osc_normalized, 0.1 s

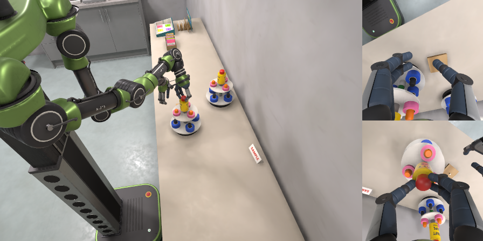R 511 273 246, -1 0 -100, -52 85 0, 24, tips 0 -21 144, 12 19 146, -12 20 146. L 405 412 131, 0 0 -100, 47 88 0, 41, tips 0 30 146, 12 -29 147, -12 -28 146. Base. Camera 438 -641 1044, 3 68 -73, 99 -13 -7

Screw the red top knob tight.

[0.000, -0.001, -0.003, -0.003, 0.008, 0.197, 0.57, 0.000, -0.008, 0.001, 0.000, 0.008, 0.001, 0.000, 0.007, 0.000, 0.000, 0.000, 0.000, 0.000, 0.000, 0.000, 0.36, 0.000, 0.000, 0.000, 0.000, 0.000, 0.000, 0.000, 0.000, 0.000, 0.000, 0.000, 0.000]
